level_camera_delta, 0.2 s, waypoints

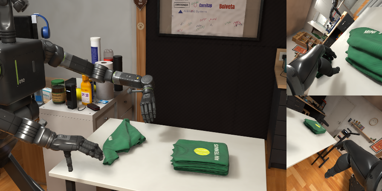R -202 578 988, 42 91 4, 90 -42 10, 96, tips 15 -12 123, 21 106 124, 4 106 125, -13 107 122, -28 104 102. L 23 632 1484, 17 90 -40, 20 36 91, 34, tips 14 -22 125, 21 -71 125, 4 -72 126, -13 -73 122, -28 -75 109. Base. Camera 1531, 0 32 95, 100 0 0

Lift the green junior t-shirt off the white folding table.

R500500500500500500500t500500500r500500500l500500500 L503491475509514495501t500500500i500500500m500500500r500500500l500500500 B500500500
